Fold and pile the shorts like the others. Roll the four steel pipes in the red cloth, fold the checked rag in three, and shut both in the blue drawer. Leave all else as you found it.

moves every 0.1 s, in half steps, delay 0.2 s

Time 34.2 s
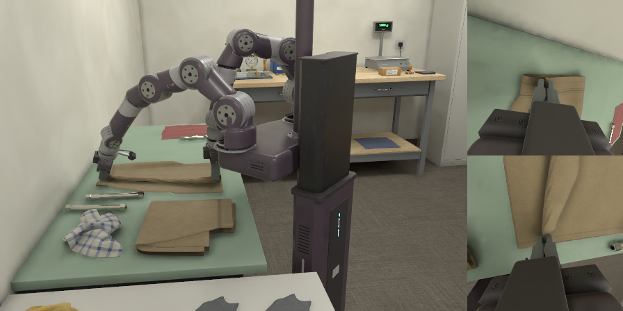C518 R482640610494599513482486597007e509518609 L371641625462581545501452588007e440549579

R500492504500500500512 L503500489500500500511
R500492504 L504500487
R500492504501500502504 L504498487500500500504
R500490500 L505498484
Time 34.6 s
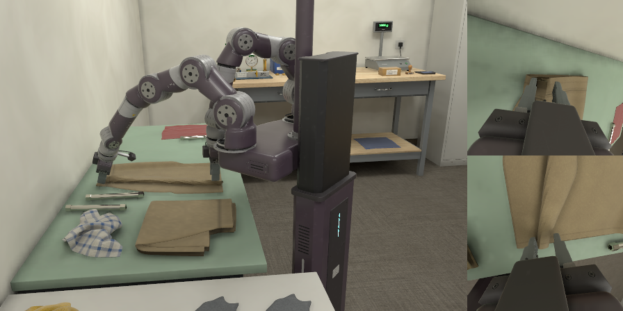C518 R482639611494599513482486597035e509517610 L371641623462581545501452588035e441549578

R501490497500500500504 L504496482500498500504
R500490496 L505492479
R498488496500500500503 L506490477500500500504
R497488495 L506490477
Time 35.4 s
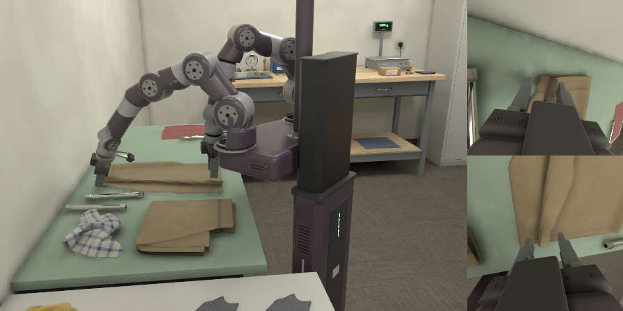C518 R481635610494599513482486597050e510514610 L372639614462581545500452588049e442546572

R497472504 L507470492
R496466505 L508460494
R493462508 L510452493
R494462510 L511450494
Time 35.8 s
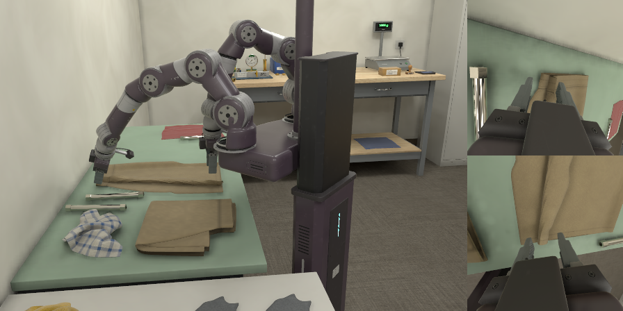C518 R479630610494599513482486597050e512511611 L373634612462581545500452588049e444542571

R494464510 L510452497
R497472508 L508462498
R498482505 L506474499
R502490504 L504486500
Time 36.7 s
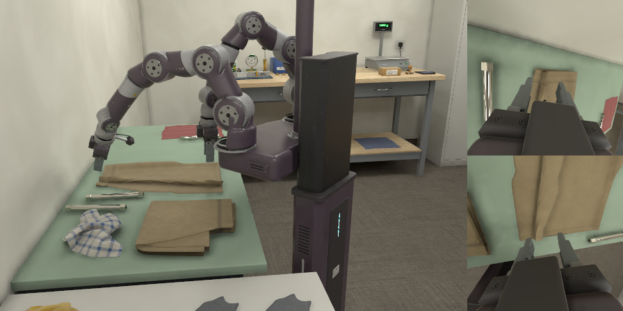C518 R477621613494599513482486597050e516505614 L375622611462581545500452588049e447531569

hold
L504498503
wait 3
R503498505 L507498501498502501504
R505496513498502501500 L512498505498506501508
R508492528498504501500 L519498510496512500500
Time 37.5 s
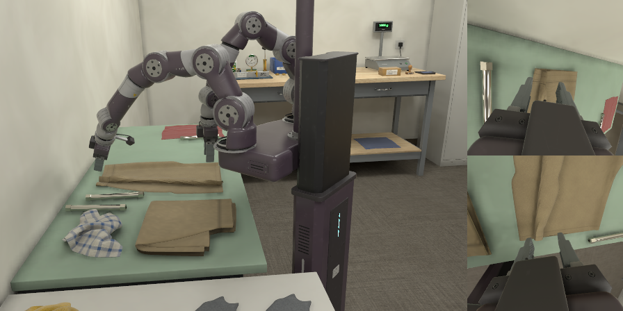C518 R477621613494599513482486597050e516505614 L375622611462581545500452588049e447531569

R510490540497506499500 L526498516490516498512
R513486552497508499500 L534500518487520498500
R515484560497510499500 L541500522486524498503
R518484565497510499500 L544500524484528499500
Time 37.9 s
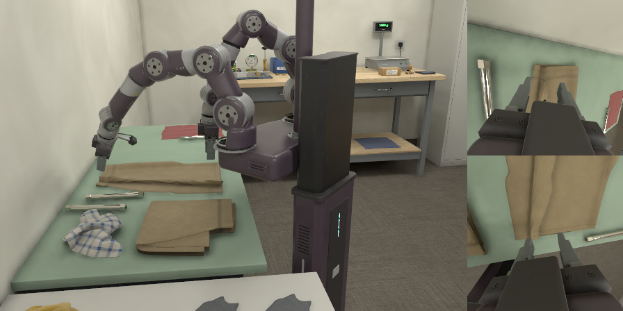C518 R478620618494599512485488598050e517503617 L378622613466583544507456589062e448530570

R517482568497510499500 L547500525484530499503
R517482568497510499500 L547502525483532498500
R516484566497510499500 L547500525483532498503
R515484564497510499500 L546500523483532498500
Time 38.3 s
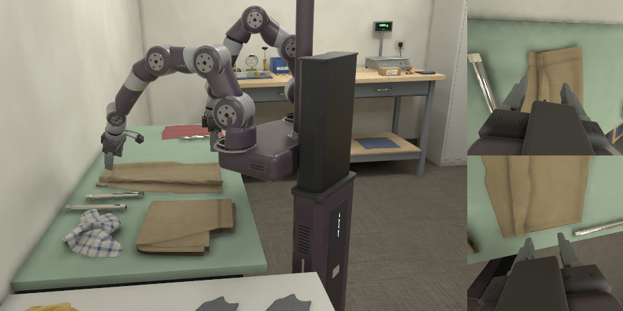C518 R482617631496599509492491599050e520500626 L387623618475588540525466591068e449527574

R515484564497510499500 L546502523483532498500
R516484561499510498500 L545502522483530498500
R514484558499510498500 L545500522485530497505
R514484556497508499500 L545500522486532498500
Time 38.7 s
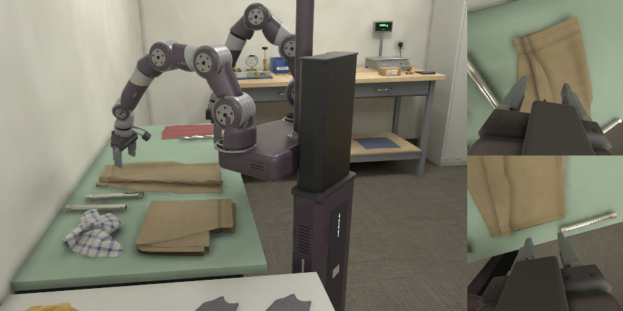C518 R485613645497600506499494600050e524498633 L397624623485593533546477586071e451525579

R514486556497508499500 L543500522484532499500
R515486555499508498500 L545502522484532499500
R513486552499508498500 L544502520486532498505
R513488550497508499500 L544502520486532498500
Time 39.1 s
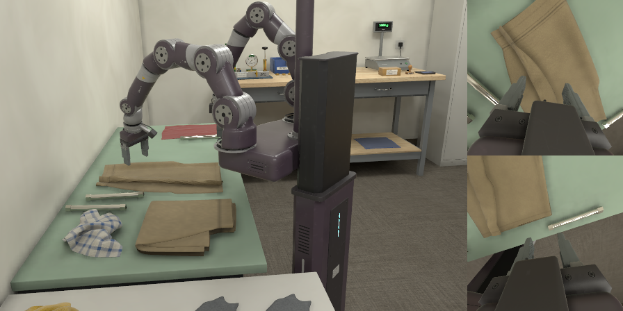C518 R488610657498600504506497600050e527497640 L406624628492597524565487575076e454523585

R512488545497508499500 L543502518486532498503
R512488544499506498500 L543502518486532498500
R510488540499506498500 L543502518486532498504
R509490534499506498500 L543502518488532499500
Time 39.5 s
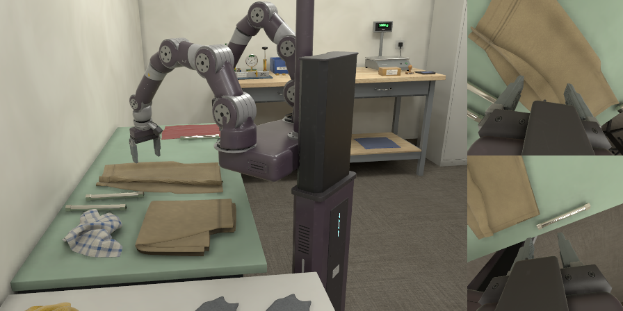C518 R490608668499600501512499599050e529497645 L415625632497599514581494559084e457523590

R508492528 L543502518488534499504
R507496517500502500500 L543502514490532498500
R504498507500502500500 L540504511493530499500
R503498501 L533506507496528500500
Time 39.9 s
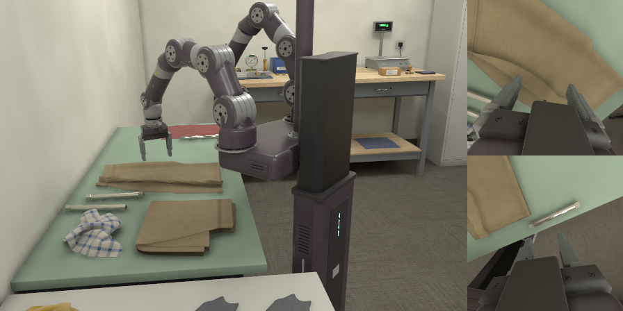C518 R492606676500600500515500599050e530497648 L424626636500600504593499537092e461524595

L529508503497526499500
L526514502499526498500
L523522501500526500500
L523532501500526500500
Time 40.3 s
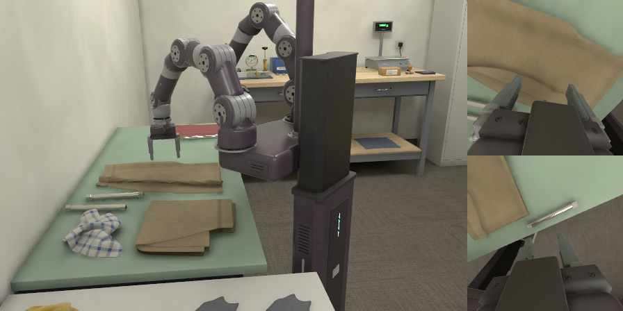C518 R492606677500600500516500599050e530497649 L432628638500600500599500516092e464524598

L522538500500526500500
L518540500500524500500
L516538501502520499500
L512532501502514499500
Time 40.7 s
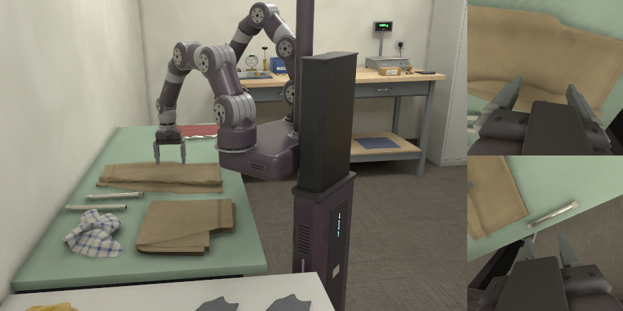C518 R492606677500600500516500599050e530497649 L437634638500600499600500497092e465527601

L506526499501508502500
L504518498501504502500
L503514496
L501510497
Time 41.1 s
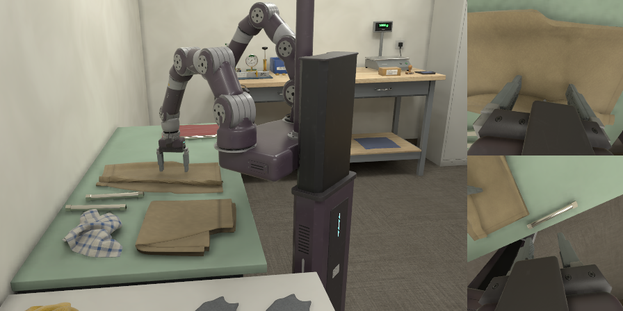C518 R492606677500600500516500599050e530497649 L439642639500600500599500485092e465532603

L500508500
L500506500
hold
L501500497
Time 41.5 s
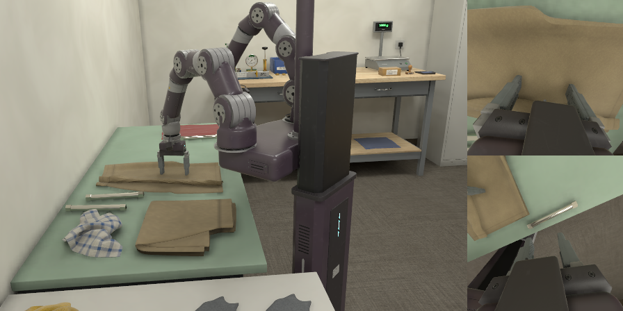C518 R492606677500600500516500599050e530497649 L439645639500600500599500485092e464534603

hold
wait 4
R499496498 L501500497
hold
hold
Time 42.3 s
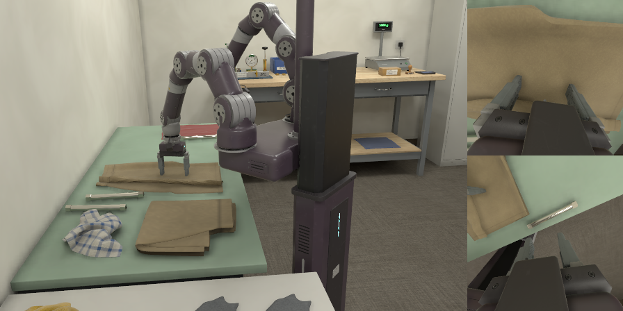C518 R492606677500600500516500599050e530497649 L439645639500600500599500485092e464534604

L499498498
hold
L501498497
L502498495
L500498491
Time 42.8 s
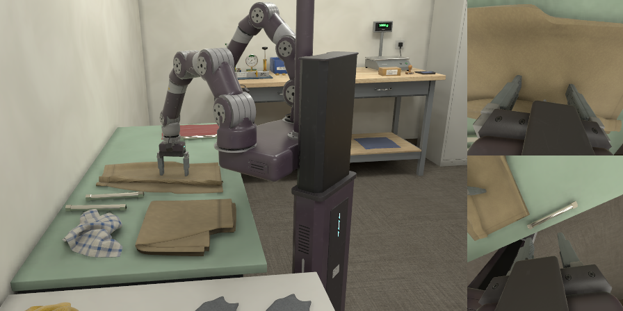C518 R492606677500600500516500599050e530497649 L439646639500600500599500485092e464534604

L498500483
L499500476
L499498471
L498498470
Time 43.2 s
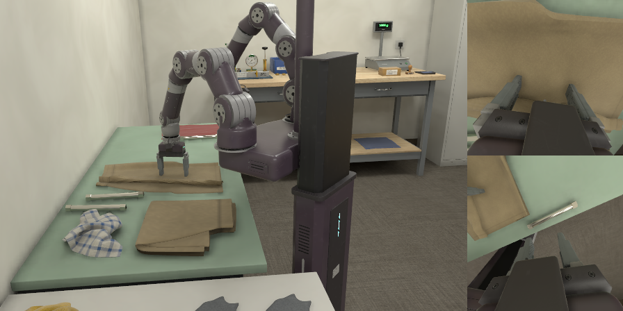C518 R492606677500600500516500599050e530497649 L438646637500600500599500485092e464534603

L498498470
L498498470
L497498468
L495498469
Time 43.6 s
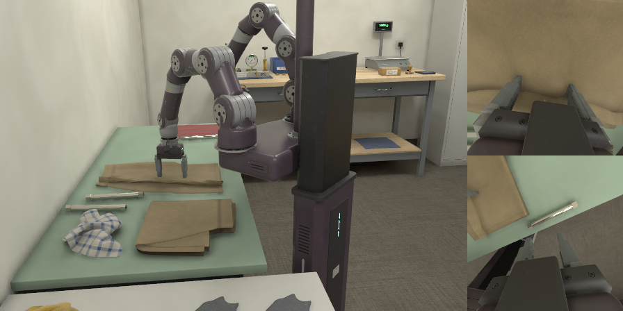C518 R492606677500600500516500599050e530497649 L438645631500600500599500485092e463532600

L497498468
L496496466
L498496465
L497496463
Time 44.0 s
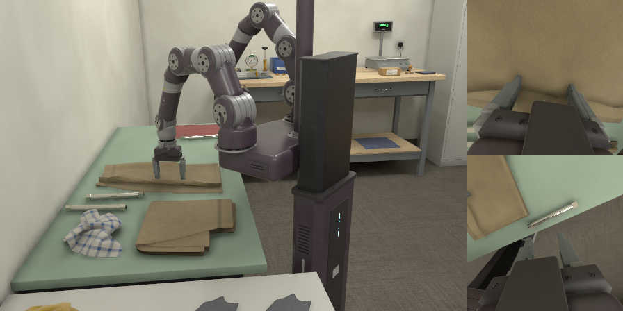C518 R492606677500600500516500599050e530497649 L436645624500600500599500485092e462530596

L497496463
L496496462
L497496463
L497496463
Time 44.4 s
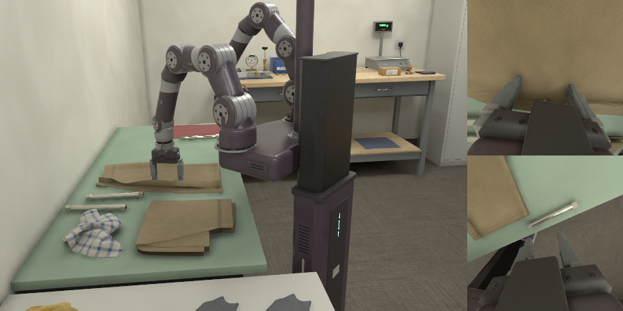C518 R492606677500600500516500599050e530497649 L435645617500600500599500485092e461528592

L497498463
L497498461
L495498460
L495498460
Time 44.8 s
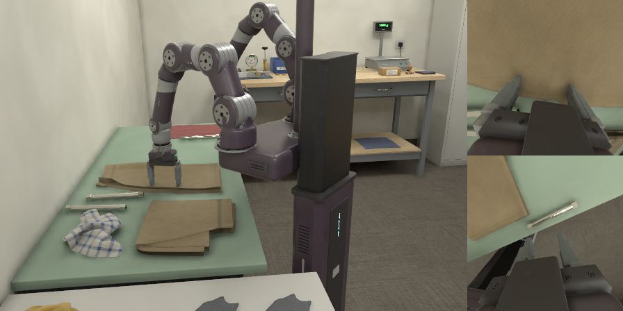C518 R492606677500600500516500599050e530497649 L434645609500600500599500485092e459526588

L497498461
L497496463
L498498470
L498496474
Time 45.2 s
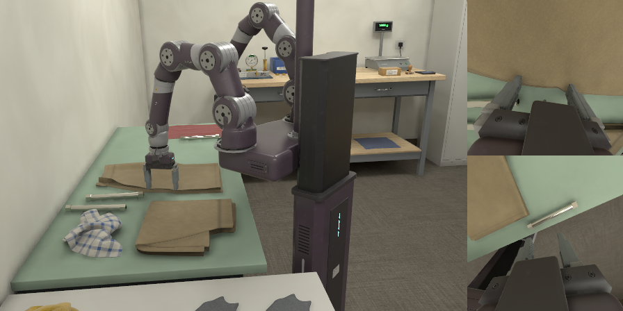C518 R492606677500600500516500599050e530497649 L433645600500600500599500485092e458525583

L499490480
L500482487
L500472491
L500462491
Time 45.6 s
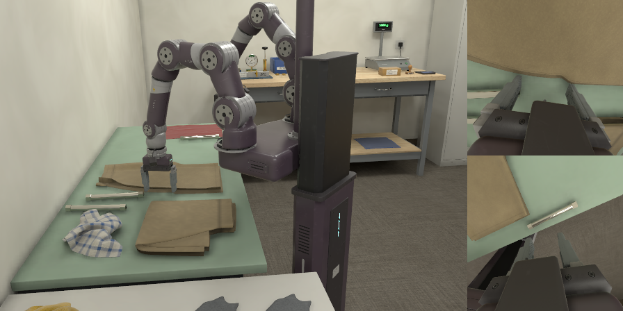C518 R492606677500600500516500599050e530497649 L432644595500600500599500485092e457524579

L500458491
L500456491
L501456493
L502458495
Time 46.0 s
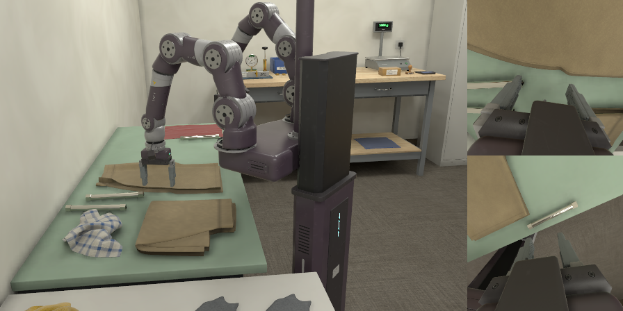C518 R492606677500600500516500599050e530497649 L432637593499600500599501485092e460518577

L500468496
L501480497499500498500
hold
L502496499
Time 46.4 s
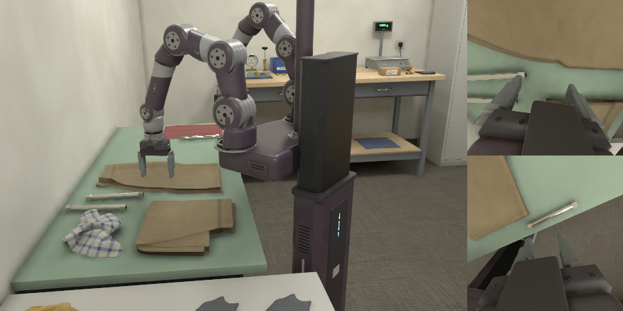C518 R492606677500600500516500599050e530497649 L432628592499600500599501485092e464512574

hold
hold
hold
B503497506
B509491516
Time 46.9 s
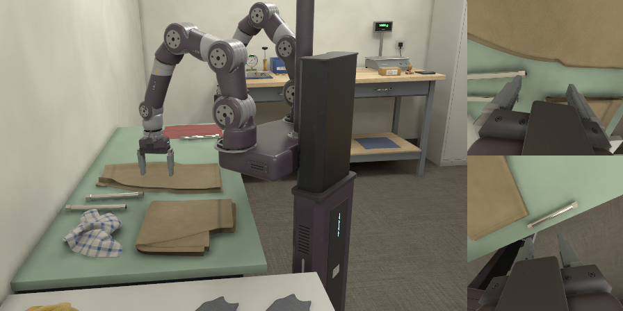C518 R492606677500600500516500599050e530497649 L432627591500600500599500485092e464512573

B515485528
B521479540
B527474550
B532470558
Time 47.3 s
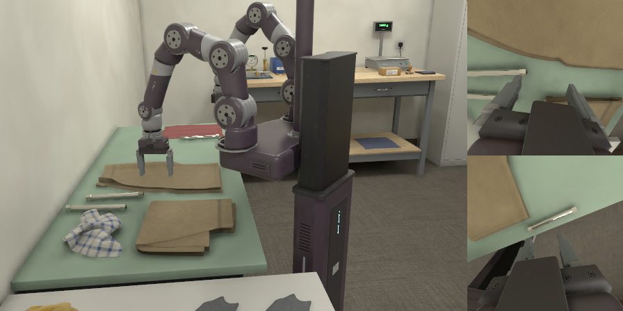C518 R487605678500600500512500599050e526497653 L431627591500600500599500489092e464512575

R500500500 B537466566
B540463572
B542462576
B544460579
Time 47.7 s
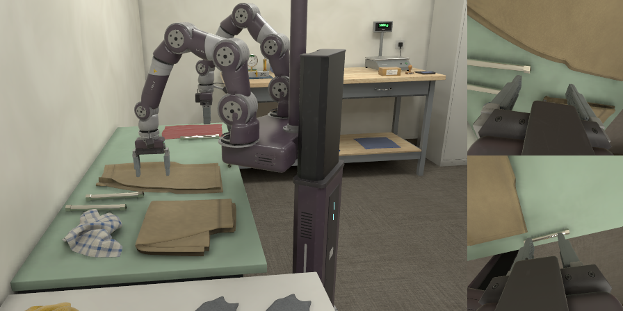C518 R468606686500600500495500600050e511497667 L427627590500600500600500506092e463512579

B543461578
B543461577
B541463574
B538465569
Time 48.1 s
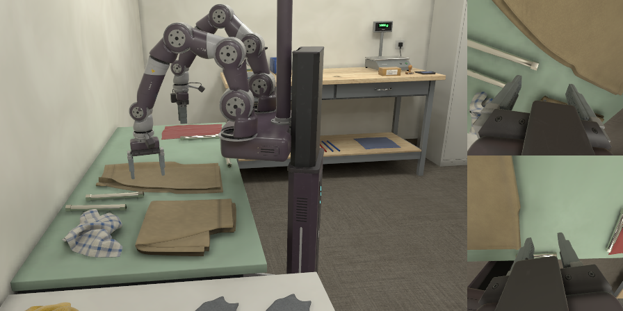C518 R441606691500600500472500596050e487497682 L423627588500600500596500529092e460512585

B534468563
B530472555
B524477544
B518482533
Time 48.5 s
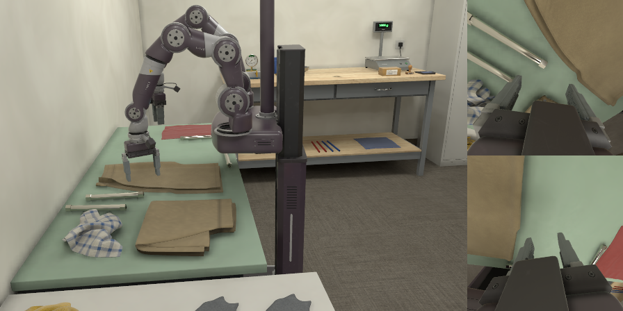C518 R416606689500600500453500588050e463497690 L420627585500600500588500548092e457512590

B511489521
B505495510
hold
hold
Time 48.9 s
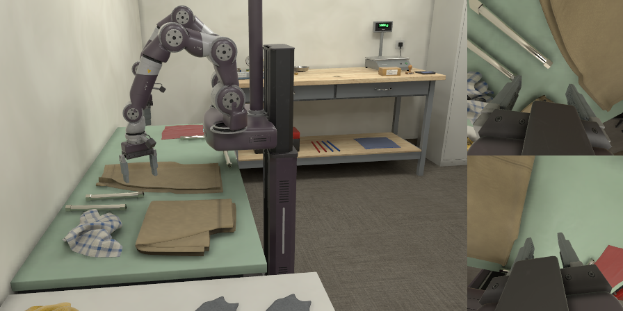C518 R403606686500600500444500583050e451497692 L418627583501600500582500557092e455511592

hold
hold
R497502499500498500503 L497500506500502500500
R495502496500494500504 L492500511500504500500
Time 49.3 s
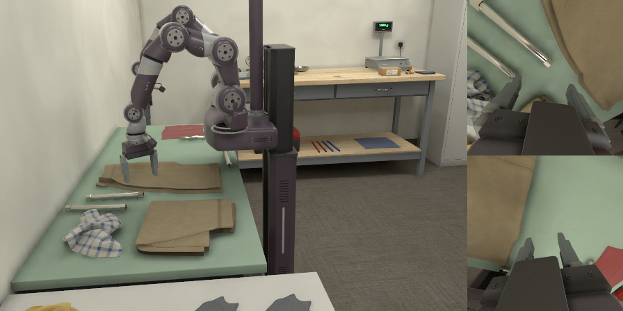C518 R404606686500600500443500582050e450497692 L419627583500600500582500558092e455512592

R492506489500488500500 L486500516500506500500
R486510482499482498500 L479500525500508500495
R481514481499476498500 L472502533502512499500
R476516476499474498504 L466502538501514497500
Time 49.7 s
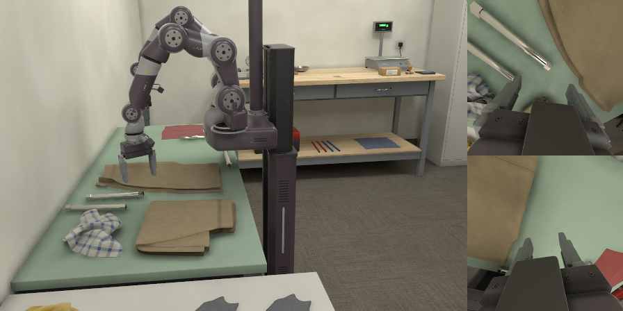C518 R402607685500600500440500580054e448498691 L417627585501600500583500555092e453512593

R474520473499470498500 L459502542501516497500
R471522470499466498500 L456504546502516499496
R471522470498464501500 L455506548502518499500
R471522470498464501503 L453506549502518499500
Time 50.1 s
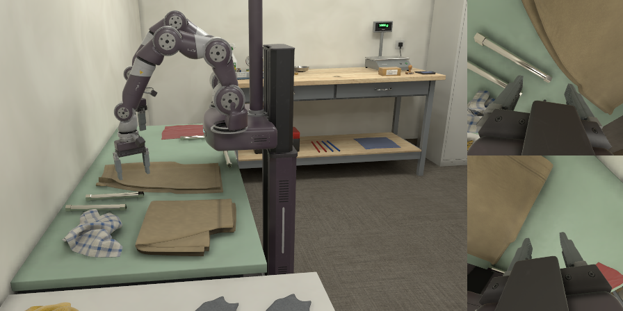C518 R397611679502600500425502566058e442502688 L409628593503600500588498547087e448515597

R471524470499464498500 L453504549502518499500
R468524469499466498500 L455504548502518499496
R468526469497466499500 L454506546502518499500
R471526470497466499504 L453506545502516499500
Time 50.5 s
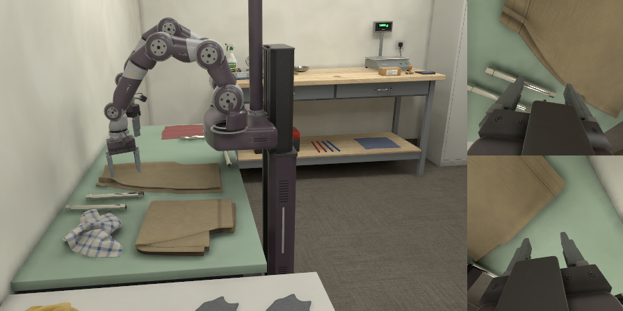C518 R390616673504600500410504544061e435509684 L399629603504600500594496535083e442520603

R470526468499464498500 L453508547502516499500
R468526469500466500500 L453508547502516499495
R468528474498470501500 L454508542502516499500
R472528476497474499503 L459508537503514501500
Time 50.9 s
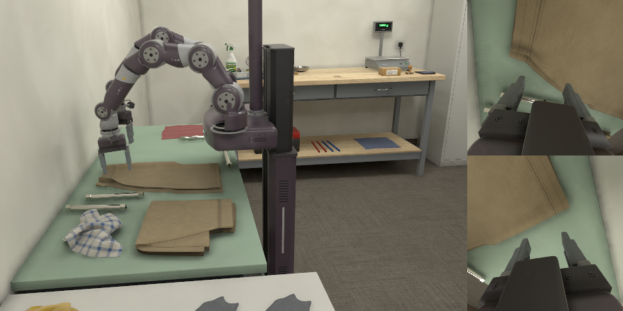C518 R383622666506600500402506519065e428517680 L389631614506600500597494522079e435526609

R475526479500478500500 L465508532503512501500
R477524483500482500500 L470508525502510499496
R483522489498488501500 L476508515500506500500
R487520493498492501500 L482510509
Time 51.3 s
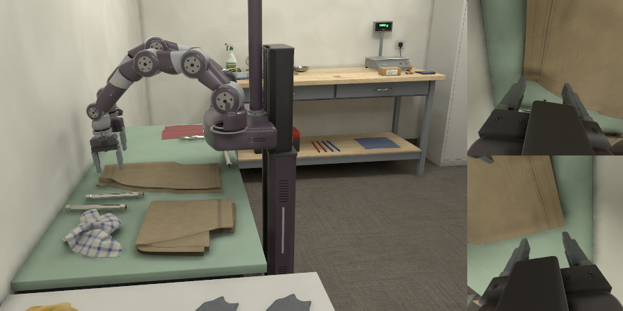C518 R376628661507600501400507498068e423526676 L379633622507600500599493511074e429534613

R489520497 L488512504501502502500
R490522498500500500503 L491514500
R493520499 L492514497
R496520500 L495516498
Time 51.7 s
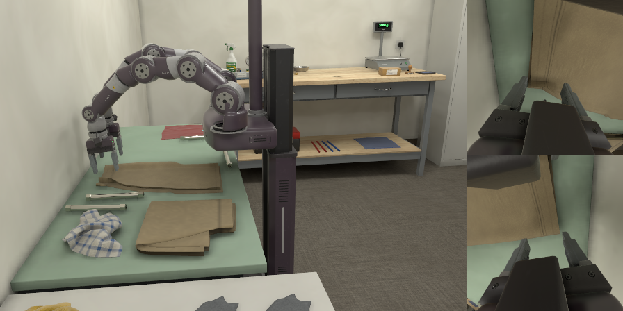C518 R372633659507600500401507491068e420533675 L375636625507600500599493508070e427539615

R496516500e496516500 L497514499e487508500
R497508499 L498508501
R500502500
R503502501
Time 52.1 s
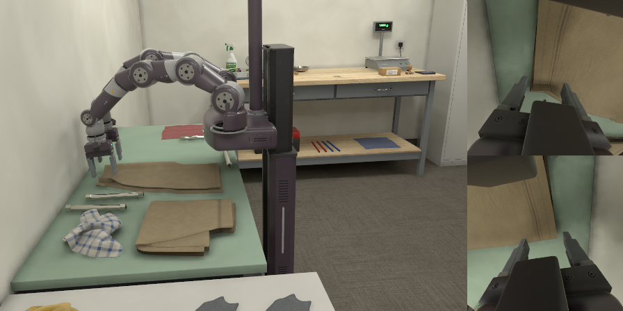C518 R370638659508600500401508492071e418537675 L373639624507600501599493508070e425542615

L502498499
hold
hold
R504502500 L504502503
R506508499501500502500 L505506504
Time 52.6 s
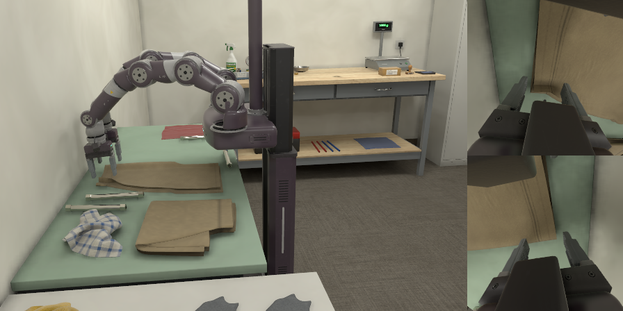C518 R370639659508600500401508492071e418538675 L373640624507600501599493508070e424542615

R508514498 L505512506
R511518499 L505516506
R511520499 L505516504
R509518500 L504514503500498500500
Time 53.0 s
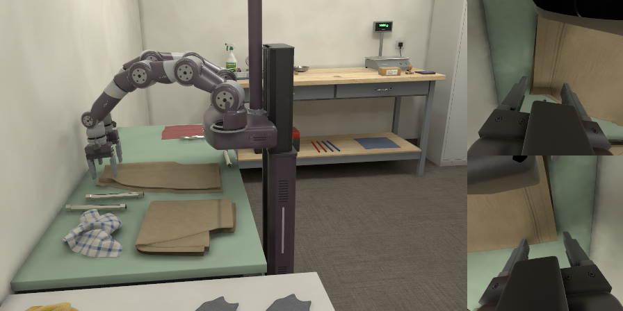C518 R371641659507600501401507492071e418538674 L373642625507600501599493508070e424543615

R504514500 L504512503
R502510499 L503508501
R502508499 L502506499
R503508501 L502508499
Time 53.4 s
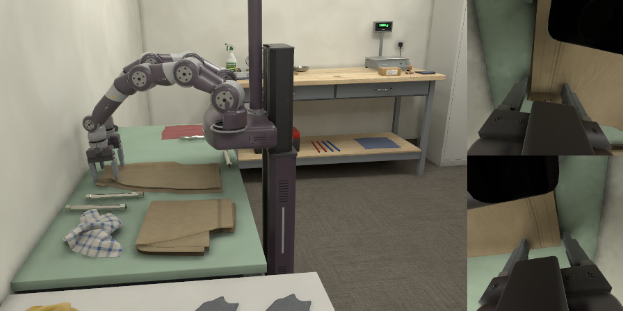C518 R372645659507600501401507492071e417541674 L374645626507600501599493509070e423546616

R503508501 L503506501
R501506502 L504508500
R500504500
R500504500 L504510500
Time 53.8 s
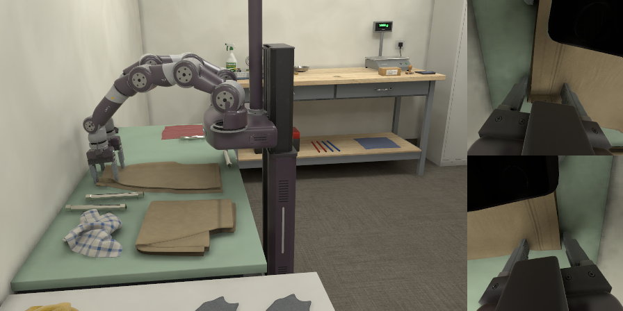C518 R372647659507600501401507492071e417542674 L374646626507600501599493509070e423547616

hold
hold
hold
R503500501500500500493 L507506501499500498494
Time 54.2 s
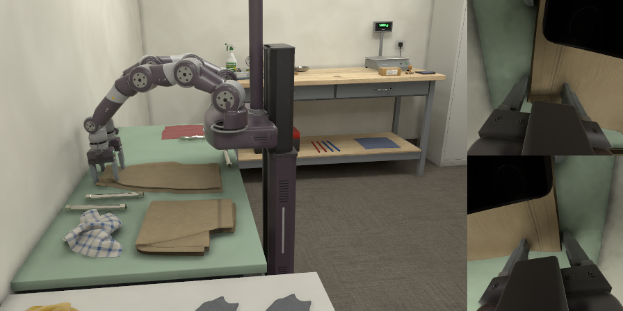C518 R372648659507600501401507492071e417543674 L374646626506600501599494509069e423547616

R505500502498500501486 L509506500499500498490
R508500503 L512504501500500496490
R510500502501500502493 L516504501500502496490
R510500502 L519504501
R510498502500500500493 L519504501501500497490
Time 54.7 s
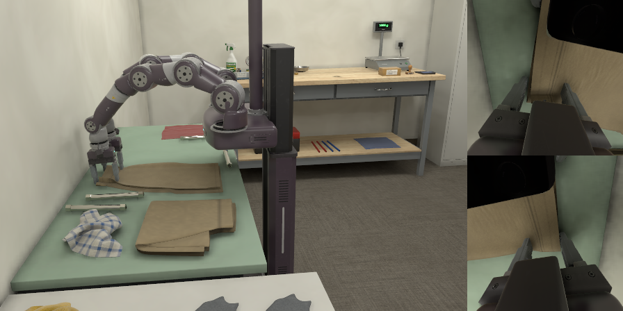C518 R373648659507600500401507492057e417542674 L374646626505600501599495509070e424546616

R510500502 L516504501501500497490
R509500500500500500494 L513504500499500498490
R509500500 L512504501499500498490
R510500502501500502493 L513504500499500498490
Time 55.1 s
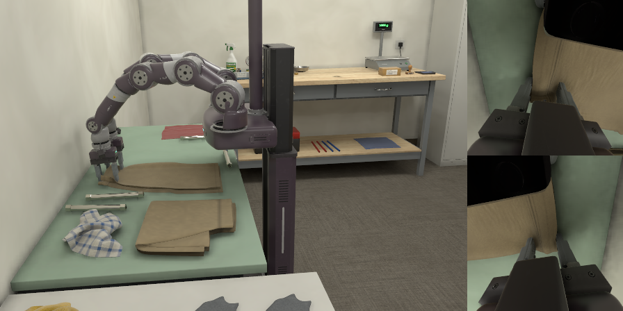C518 R375648659507600500401507492044e417541674 L376646626506600501599494509050e424545616

R510500502 L512504501500500500490
R509502500500500500493 L512504501500500500490
R509500500 L511504499500500500491
R507502501500498500493 L511504499500500500490
